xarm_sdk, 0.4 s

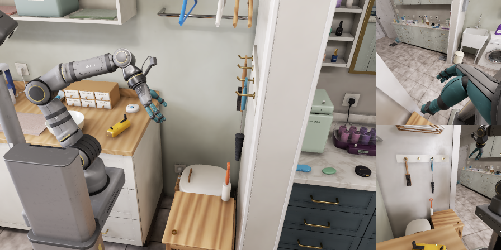R 88 -305 1302, 22 -64 -74, -97 -11 -20, 65, tips 13 1 105, 18 78 106, 3 80 105. Camera -797 -532 1812, 84 13 -53, 16 -99 0
arm.set_servo_cartesian([88.3, -305.1, 1301.6, -165.0, -40.1, -93.6])
arm.set_gripper_position(686)
arm.move_thumb(12.7, 1.2, 105.2)
arm.move_index(17.7, 78.2, 105.9)
arm.move_middle(3.5, 79.6, 105.3)

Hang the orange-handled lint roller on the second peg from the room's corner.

arm.set_servo_cartesian([129.3, -372.6, 1223.5, -152.7, -41.2, -90.0])
arm.set_gripper_position(702)
arm.move_thumb(12.7, -0.4, 104.4)
arm.move_index(17.7, 78.9, 104.9)
arm.move_middle(3.5, 79.0, 105.3)
